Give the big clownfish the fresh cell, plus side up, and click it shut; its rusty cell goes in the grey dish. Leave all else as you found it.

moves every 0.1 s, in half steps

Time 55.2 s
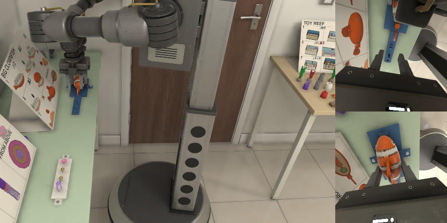C537 R414714583500600500599500512052e427618635 L417702553500600500599500512040e413609498

R500510500
R500508500500502500514
hold
R501502499
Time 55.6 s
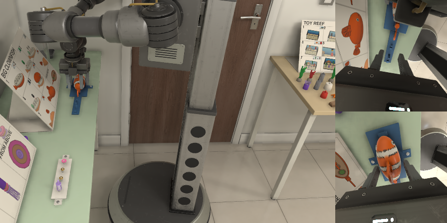C537 R414716583500600500599500512066e427619635 L417702553500600500599500512040e413609498

hold
R500498500
R500486500 L506494497
R500470500 L513484495
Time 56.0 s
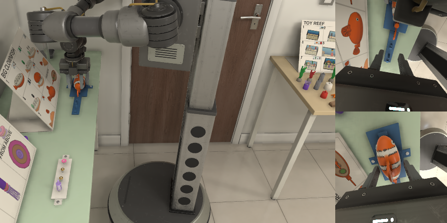C537 R414714583500600500599500512066e427619635 L418701553500600500599500512040e413608497

R500446500 L522472491e493470496
R503426503e485436508 L529464486e491454498
R513416509e484414515 L535458483e491444498
R529416521e490404520 L536458484e493444499
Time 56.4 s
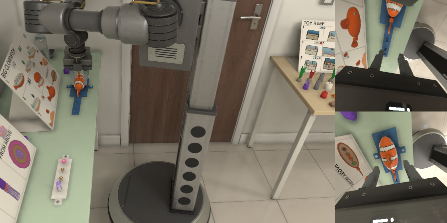C537 R416700584500600500599500512066e425608637 L424694550500600500599500512040e412601497

R545422533e503418535 L535458483e494454497
R553430540e513432545 L532458486e495464493
R544450535e513448531 L526468489e497472500
R528466523e506454517 L520478493e500472503
